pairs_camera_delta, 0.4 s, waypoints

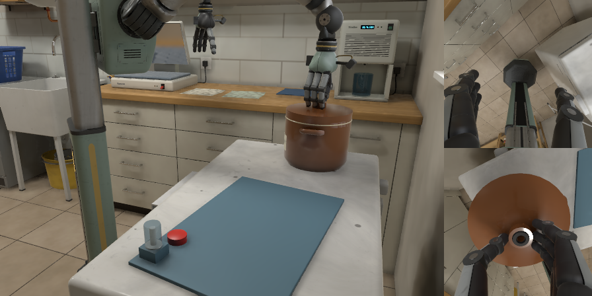R 304 -148 1096, -3 95 30, -63 22 -74, 40, tips 0 -25 147, 23 33 150, 0 32 149, -23 32 150. L -67 -420 1509, 0 95 32, 44 29 -85, 126, tips 0 76 145, 23 -74 147, 0 -74 147, -23 -74 147. Base. Camera 1269, 0 -95 -32

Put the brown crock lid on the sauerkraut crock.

R: position x=+0 y=+1 z=+0 rotation rx=-0.1 ry=-0.1 rz=+0.1 grip=+86 thumb thumb_x=+0 thumb_y=-49 thumb_z=-1 index index_x=+0 index_y=+63 index_z=-16 middle middle_x=+0 middle_y=+42 middle_z=-2 ring ring_x=+0 ring_y=+70 ring_z=-19 | L: position x=+0 y=+0 z=+0 rotation rx=+0.0 ry=+0.0 rz=-0.1 | base forward=+0 left=+0 turn_left=+0.0
